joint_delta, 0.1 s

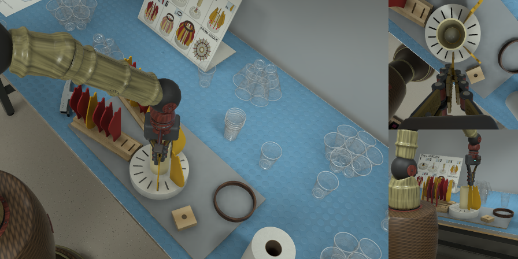R joints 4 7 28 96 1 49 -67, 559 -33 1080, -1 1 -100, 89 -45 -1, 3. Torso joints 291. Base. Camera 293 -598 2096, 32 49 -81, 90 -44 9

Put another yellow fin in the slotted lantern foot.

R498501503501498491500497 B500500500
